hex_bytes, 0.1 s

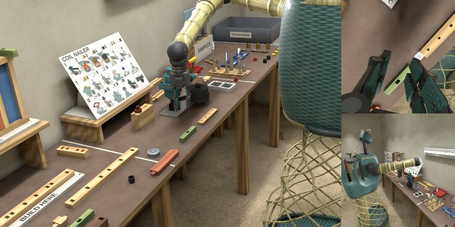R -15 722 1663, 1 100 -1, 99 -1 -13, 36. Base. Camera 845, -4 42 91, 100 9 0

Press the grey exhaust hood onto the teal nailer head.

6EC78481C7F88077CF52E800800800
